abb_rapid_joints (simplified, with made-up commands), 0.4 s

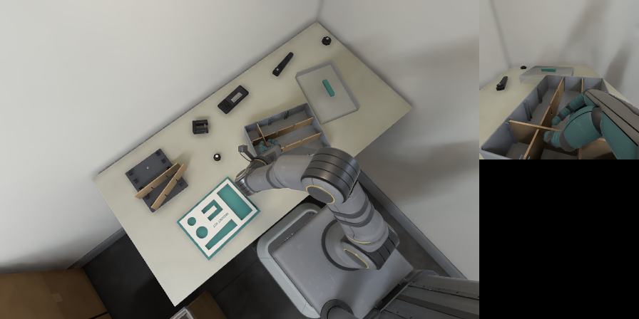R joints -9 34 13 123 101 -65 34, 457 -31 65, 67 -28 -69, -40 -92 -1, 6, tips 13 26 105, 13 51 105, 6 37 60. Torso joints 537. Base. Camera 218 245 992, 26 -17 -95, -62 -78 -3
MoveAbsJ [-9.3,34.2,12.9,122.7,100.9,-65.2,34.3], v10, fine, tool0;
g_MoveTo 6.0;
Set_thumb [13.1,25.6,104.7];
Set_index [13.4,51.2,105.3];
Set_middle [5.6,37.2,59.6];
Set_torso [537.1];
Set_base [0.0,0.0,0.0];

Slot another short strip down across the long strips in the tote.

MoveAbsJ [-12.4,27.3,15.5,127.0,92.1,-61.4,30.3], v150, fine, tool0;
g_MoveTo 4.4;
Set_thumb [12.7,26.9,104.7];
Set_index [13.2,52.1,105.6];
Set_middle [5.6,37.1,61.1];
Set_base [-0.1,0.1,0.0];
